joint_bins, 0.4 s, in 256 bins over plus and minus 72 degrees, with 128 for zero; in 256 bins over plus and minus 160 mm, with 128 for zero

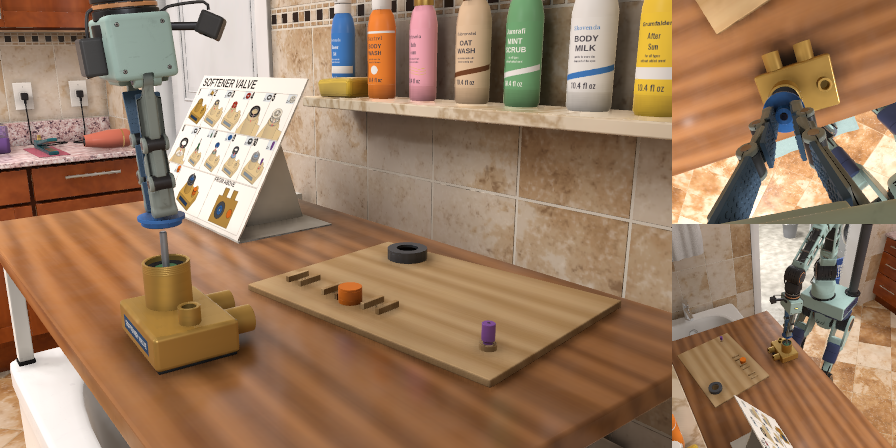R joints -36 12 -32 116 5 50 32, 450 43 163, 8 -4 -100, -50 -86 -1, 18. Torso joints 340. Base. Camera -39 -463 302, 83 49 -25, 50 -86 -2

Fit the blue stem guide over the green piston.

129 129 128 128 130 128 126 22 128 128 128 128
